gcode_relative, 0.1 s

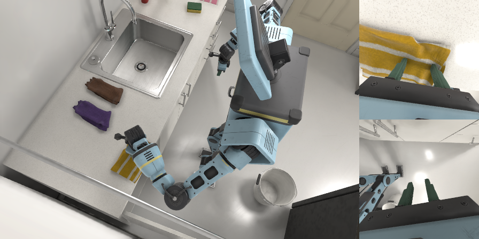R 171 -414 773, 2 1 -100, 17 -98 0, 30. L 443 314 926, 4 -1 -100, -14 -99 0, 62. Base. Camera 199 672 2173, 7 -43 -90, -95 -31 7

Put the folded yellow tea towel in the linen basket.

T2 G91 G1 X0.0 Y0.0 Z0.0 A0.2 B-0.1 C0.0 S51.5
